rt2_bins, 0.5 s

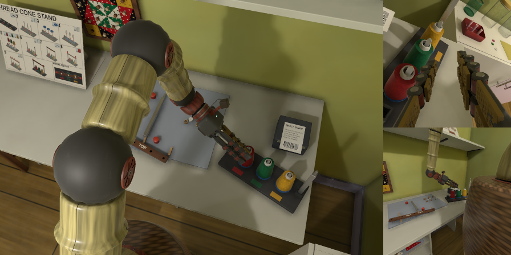R 388 -376 996, -61 -62 -49, -78 34 53, 32. Base. Camera -16 -197 1931, 49 -2 -87, -13 -99 -4

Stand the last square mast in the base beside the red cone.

0 167 183 117 193 127 159 192 128 128 128
